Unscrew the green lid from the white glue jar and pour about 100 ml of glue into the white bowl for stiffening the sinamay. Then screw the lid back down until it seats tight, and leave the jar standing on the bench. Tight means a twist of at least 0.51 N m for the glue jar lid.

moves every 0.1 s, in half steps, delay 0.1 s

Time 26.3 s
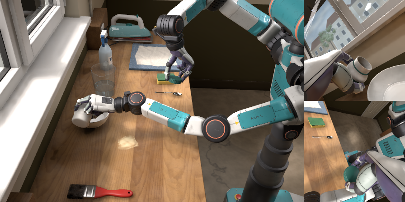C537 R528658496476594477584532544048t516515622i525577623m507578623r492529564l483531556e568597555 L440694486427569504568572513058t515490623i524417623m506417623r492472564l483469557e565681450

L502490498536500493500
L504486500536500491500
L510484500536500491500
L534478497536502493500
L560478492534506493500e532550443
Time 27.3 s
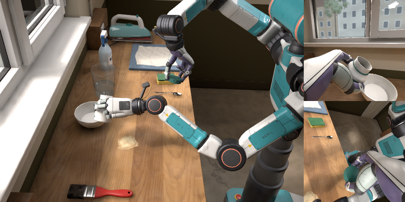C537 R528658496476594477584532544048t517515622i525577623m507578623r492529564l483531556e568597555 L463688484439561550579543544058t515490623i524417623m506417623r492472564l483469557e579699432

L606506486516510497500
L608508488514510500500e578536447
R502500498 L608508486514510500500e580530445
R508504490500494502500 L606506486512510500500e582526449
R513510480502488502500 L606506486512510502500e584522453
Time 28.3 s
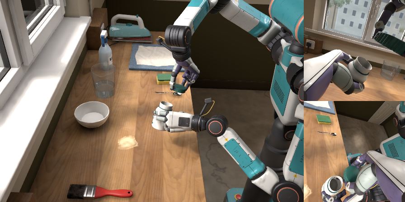C537 R533664487477594475573534559048t517515622i525577623m507578623r492529564l483531556e567598548 L520690478450546573586532539058t515490623i524417623m506417623r492472564l483469557e623714407

R499534484502482504500 L532502497
R496522492502488504500 L514500500502502500500
R498514494502492502500 L504498500
hold
hold
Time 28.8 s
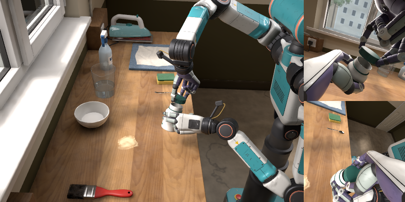C537 R532672482478594474562534570048t517515622i525577623m507578623r492529564l483531556e565601543 L528691477452545575587531538058t515490623i524417623m506417623r492472564l483469557e631714404

hold
hold
R500500500t503535488i496477495
L500500500
L500502500
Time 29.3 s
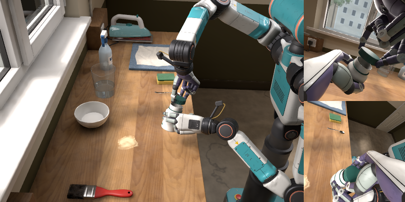C537 R532673482478594474562534571048t517515622i525577623m507578623r492529564l483531556e565601543 L528691477452545575587531538058t515490623i524417623m506417623r492472564l483469557e631713404

R500498500
Rt503540485i496475494m500478493
Rt504544482i496472493m499476492
R500500500t505548479i497470493m499474491
R500508502496500502500
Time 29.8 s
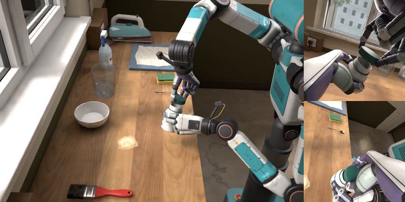C537 R532673482478594474562534571047t516515622i523577623m506577623r492529564l483531556e565601543 L528691477452545575587531538058t515490623i524417623m506417623r492472564l483469557e631714404

R500516502
R500518502498500502500t504545481i496472493m500476491
R498518498t503537487i496476495m500480494
R498516496t503535488i496478495m500481494
R498512496
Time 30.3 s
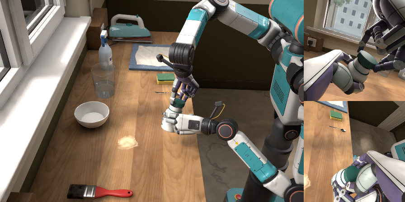C537 R532677482476593473562536570047t516515623i524576623m506577623r492529564l483531556e564603544 L528691477452545575587531538058t515490623i524417623m506417623r492472564l483469557e631714404

R498510496
R498508496498502500500
R498506498496514496500
R500504498492530490500
R500502498488548486500e494512514
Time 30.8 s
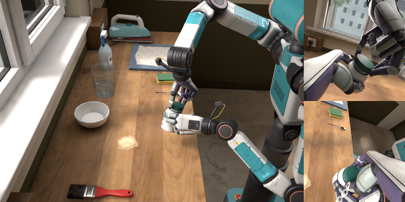C537 R531679481476593472565536567047t516515622i524577623m506578623r492529564l483531556e563605543 L528691477452545575587531538058t515490623i523417623m506417623r492472564l483469557e631714404

R500500500483562483500
R500500500479578477500t503537487i497476495m500479493
R500500500475588473500t503541484i497473494m500476492
R500500500475592473500t504545481i497471493m500474491
R500500500475594471500t505547479i497469492m499473490e509512574
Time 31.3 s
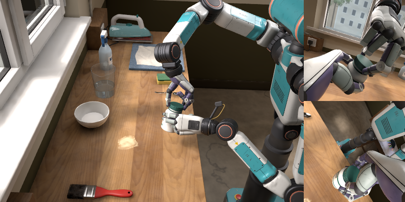C537 R531680481476593472596527508047t516515622i524577623m506578623r492529564l483531556e562610553 L528692477452545575587531538058t515490623i523417623m506417623r492472564l483469557e631713404

R500498500475594471500m499473490
R500498500475594473500
R500498500475594473500
R500498500473594473500
R498500500473594473500
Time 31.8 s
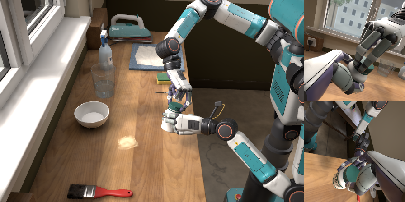C537 R531680481476593473568496427047t515515622i526576623m507578623r492529564l483531556e566612573 L528691477452545575587530538058t515490623i523417623m506417623r492472564l483469557e630714404

R500500500475594473500
R500498500475592473500
R500498498475592473500
R500498498475594473500
R498498498475594473500 L502498500
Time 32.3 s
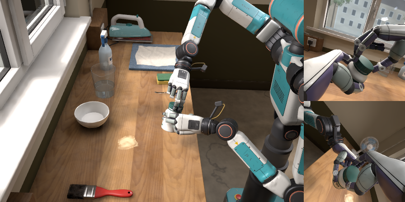C537 R531680481477593472483468407047t515515622i526576623m507578623r492529564l483531556e574602580 L528691477452545575587531538058t514490623i523417623m506417623r492472564l483469557e630714404

R498498500475594473500t507547479
R498500500475594475500e483504467
R498500500477594475500e473522469
R498500502479592473500
R500500498479590473500e478504435
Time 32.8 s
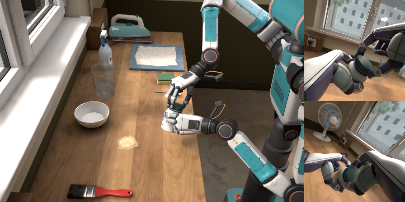C537 R531680481476593471412467465047t515515623i526576623m507578623r492529564l483531556e572596570 L528691478452545575587531537058t513490623i524417623m506417623r492472564l483469557e630714404

R500500498479586475500e476516441
R500500500481578479500e471538459 Lt508448479
R500500500483570481500t507548478e465562475
R500500500485562483500e467568483
R500500500487554484500t508544482i495472493m499476492
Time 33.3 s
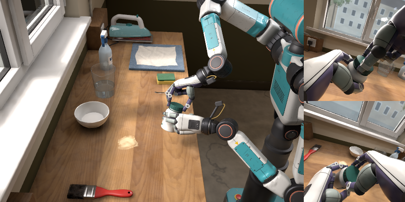C537 R531680481476593472410490542047t515515622i526576623m507578623r492529564l483531556e565604558 L528691478452545575587531537058t513490623i524417623m507417623r492472564l483469557e631714404

R500500502490548486500t511547478i494470492m498473490
R500500502490542488500
R500500502492536490500t515548478m497472490 Lt510448479
R500500502492534490500t517547478i496471492
R502498502492532490500 Lt512448478
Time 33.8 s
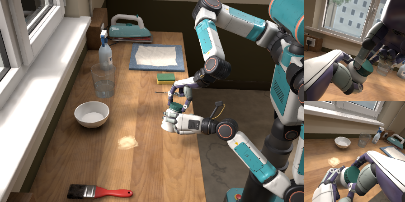C537 R531680481476593472434506575046t508516622i524575623m508578623r492529564l483531556e561612553 L528691478453545576588531536058t511490623i525418623m507416623r492472564l483469557e630713403

R502498502494528492500t520548477
R500500502496518494500
Rt520548477
hold
hold
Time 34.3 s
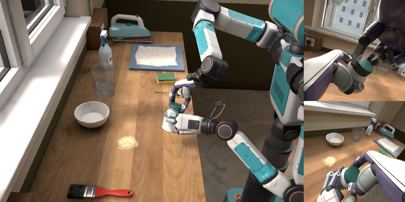C537 R531680481477593471449513585046t510515622i525574623m508578623r492529564l483531556e560614551 L528692478454545576588531536057t514491623i524419623m507419623r492472564l483469557e630713403

R500498500500500500500t520548476 Lt511447478m498527491
hold
hold
R500500502
R500500500500500500500
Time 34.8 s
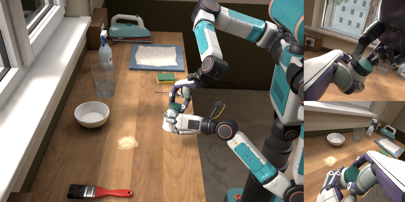C537 R531680480477593471447513584046t512515622i525574623m508578623r492529564l483531556e560614551 L528691478454545576588531535057t515491623i524419623m506419623r492472564l483469557e630713402

hold
hold
hold
Rt514538487i496479495m498479493r500500499
Rt504511499i498494500m499494499r500500499
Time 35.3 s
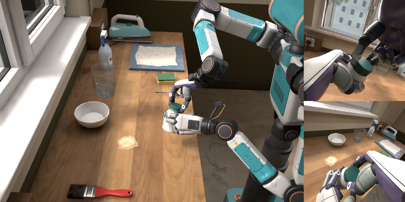C537 R531680480477593471445512583046t514516622i525575623m508578623r492529564l483531556e560614551 L528691478454545576588531536057t515491623i524419623m506419623r492472564l483469557e630713402

Rt500499500i500501500m500501500r499500500l499500500
Rr499500500l500500499
Rt501500500i500501500m500501500r500500499l501500500
R502500500i500501500m500501500r501500500l501500500 Lt505447478i498532493m500524492
Rt501498499i500502500m500503500
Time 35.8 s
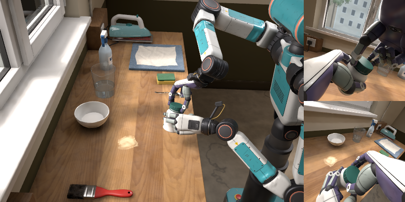C537 R531680480477593471446513583051t513513623i526577623m508580623r492529564l483531556e560614551 L528691477452545576588531537057t520492624i523419623m505421623r492472564l483469557e630714403

Rt502495499i499506500m500507500r500500503l500500506 Lt502447478
Rt502494499i498510499m499508499r499501506l500500505
Rt501494500i498511499m499509499l499500507
Rt500497500i499507499r499502509l500501509
Rt500499500i500502500m499502500l500501508 Lt501447478i498531494
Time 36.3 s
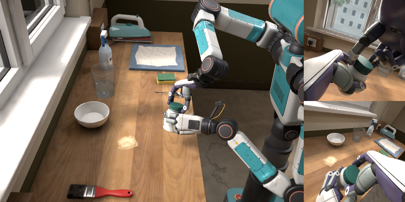C537 R531680480477593471447513584066t515507622i524587623m507589623r492529569l483531561e560614551 L528691477452545575587531538056t519492624i523420623m505421623r492472564l483469557e630714404

Rm499499500r499501506l500501504
Rt500501500m500498500l500501502
Ri500499500m500498500r500500502l500501502
hold
hold
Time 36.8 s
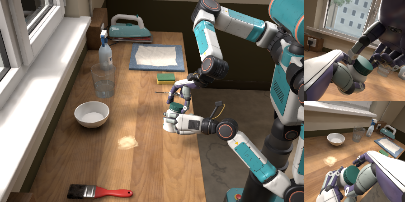C537 R531680480477593471447513584068t515506622i524589623m506590623r491531577l482532568e560614551 L528691477452545575587531538056t517491624i523420623m505420623r492472564l483469557e630714404

R504480512506508496500t500498500i500502500m500501500l500500501 Lt502447478
R509460524510508492500i500501500l500500501
R511446534512504488500t500495500i500504499m500504500
R512442544514502488500t500499500i500501500m500501500l500500501 L500498498
R510444550516500487500t500496500i500504499m500504500e521456525 L493500480502496498500
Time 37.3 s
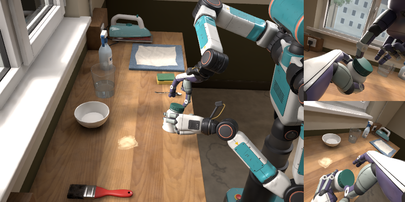C537 R533673485481596478451511587071t515504622i524590622m506591623r492531578l482532570e562610553 L528691477452545575587531538056t514491623i523420623m505419623r492472564l483469557e630714404

R510448554514498488500t501500500i500500501m500501500e533438527 L485502459506492496500
R508452558512500490500t501496500i500503499m500504500e541430529 L476506433510490494500
R508454562512500492500t501500500i499500500m500500501e543434528 L469510417514486492500
R508458562512500492500t500496500i500503499m500503500e541446533 L465518409516484491500
R508460564512500492500t500498500e543452532 L467526411516482491500
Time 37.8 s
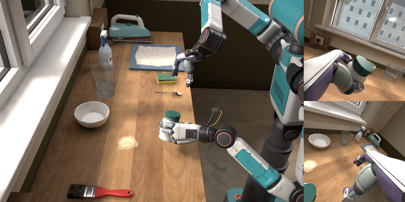C537 R535659501491599489452505587078t515501622i524594622m506595623r492531578l482532570e571594561 L522693464448542575585524546056t513491623i523420623m505419623r492472564l483469557e633711399

R504462568510500492500t500494500i500505499m500505500e539464537 L469534417516482489500
R504464566508500492500t500501500i500499500m500499500e532480543 L473540427516482489500
R504472558508500494500t500498500i500501500m500502500e529480533 L478546445516484491500
R504478546508500496500t500497500i500502499m500503500e531474519 L485550463514484492500
R503484530506500496500t500492500i500507498m500507500e522482511 L493546476512486492500
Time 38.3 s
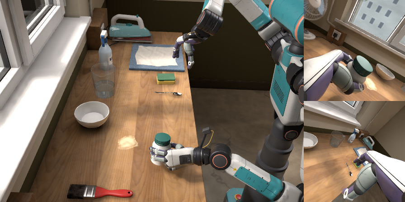C537 R537650520499600498452501587084t515498622i524596621m507597623r492531578l482532570e583584572 L513704442439535572578506563056t513491623i523420623m505419623r492472564l483469557e638711399

R503490520t500493500i500506498m500507500e512494510 L498538486510490494500
R500496510 L498526494506494496500
L500516500502496498500
Ri500501500 L500508500t507448479
hold
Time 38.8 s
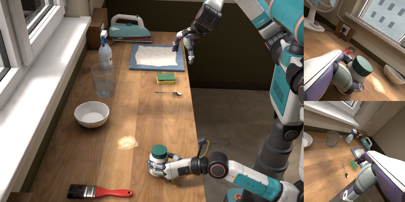C537 R537648523500600500452500587093t515490622i524603619m507605623r492531578l482532570e584583574 L513712439436533569573499568056t513491623i523420623m505419623r492472564l483469557e639714403

hold
hold
hold
hold
hold
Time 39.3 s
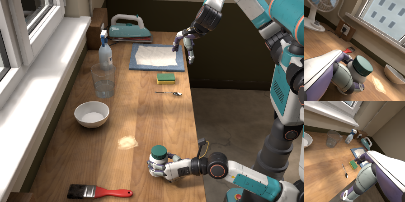C537 R537648523500600500452500588093t515490622i524604619m507605623r492531578l482532570e584583573 L513712439436533569573499568056t514491623i523420623m505419623r492472564l483469557e639714403

L502496500
hold
hold
hold
L500500500t502471494i499516499m501513498r500500499
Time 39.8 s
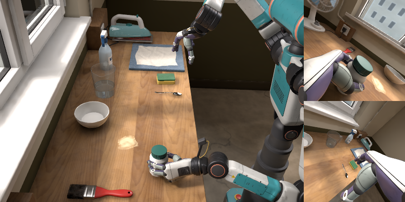C537 R537648523500600500452500588093t515490622i524604619m507605623r492531578l482532570e584583573 L513712439436533569573499568056t514491623i523420623m505419623r492472564l483469557e639714403

Lt499500500i499500500m500501500r500500499l500500499
Lt500501500i500499500m500499500r499500500l500500499
Lr499500500l500500501
Lt501499500m500499500r500500501l500500501
Lt501499500i500499500r501500500
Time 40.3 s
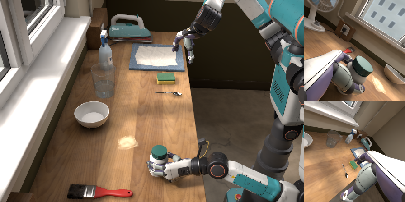C537 R537648523500600500452500588093t515490622i524604619m507605623r492531578l482532570e584583573 L513712439436533569573499568062t513495623i523418623m505418623r492472564l483469556e639714403

Lt501503500i500495500m500495500r501500500
Lt501504499i500491500m500492500r500500504l500500506
Lt501505499i501489499m501490500r499498509l500500509
Lt501506499i501490499m501489500
Lt501506499i501493498m501491499r499499505l500499507
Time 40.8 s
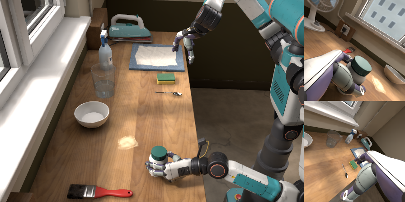C537 R537648523500600500452500588093t515490622i524604619m507605623r492531578l482532570e584583573 L513712439436533569573499568074t514498623i523409622m506410623r492471569l482469561e639714403

Lt500504499i500497499r500499503l500498504
Lt500501500m500498500r500499503l500498504
Lr500499503l500499502
L508498494t500503500i500496499m500497500l500500502
L519494481t500505500i500495499m500496500
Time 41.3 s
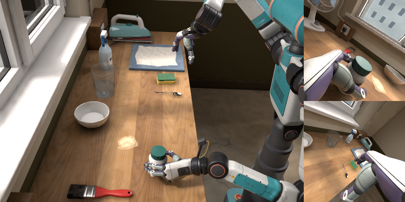C537 R537648523500600500452500588093t515490622i524604619m507605623r492531578l482532570e584583573 L513712439436533569573499568086t515503622i524403621m506401623r492469577l482467568e639714403

L533486465t500501500i500499500m499500500
L546476450t500502500i500499500m500498500l500500501
L552468444t500503500i500497499m500496500
L552458446502500500500t500504500
L548450450
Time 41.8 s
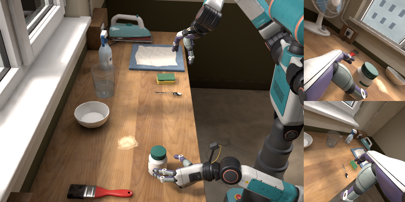C537 R537648523500600500452500588093t515490622i524604619m507605623r492531578l482532570e584583573 L522707429436533569573499568093t515507622i524399620m506397623r492469578l482468570e649707393

L544444454500500500500
L537444461e534442457
L527450471e527450465
L519462479e517464475
L512474488e511478486
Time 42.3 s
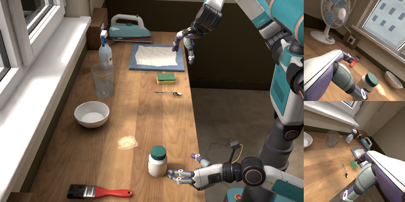C537 R537648523500600500452500588093t515490622i524604619m507605623r492531578l482532570e584583573 L533693417436533569573499568093t515510622i524396619m506395623r492469578l482468570e660692381

L506484494
hold
hold
hold
hold
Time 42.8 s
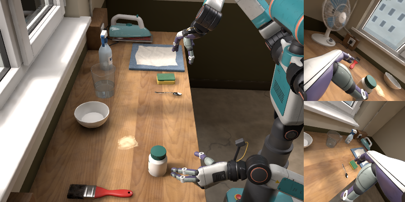C537 R537648523500600500452500588093t515490622i524604619m507605623r492531578l482532570e584583573 L535690416436533569573499568093t515510622i524396619m506395623r492469578l482468570e662689379

hold
hold
hold
hold
hold
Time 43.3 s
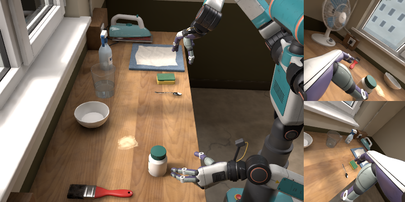C537 R537648523500600500452500588093t515490622i524604619m507605623r492531578l482532570e584583573 L535690416436533569573499568093t515510622i524396619m506395623r492469578l482468570e662689379

hold
hold
hold
hold
hold
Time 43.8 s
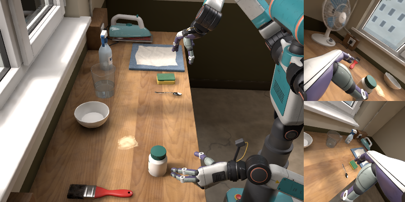C537 R537648523500600500452500588093t515490622i524604619m507605623r492531578l482532570e584583573 L535690416436533569573499568093t515510622i524396619m506395623r492469578l482468570e662689379

hold
hold
hold
hold
hold
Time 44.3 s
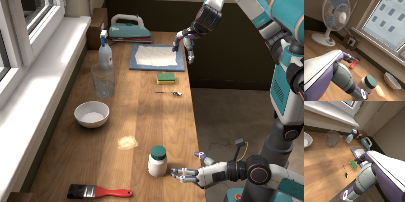C537 R537648523500600500452500588093t515490622i524604619m507605623r492531578l482532570e584583573 L535690416436533569573499568093t515510622i524396619m506395623r492469578l482468570e662689379

done
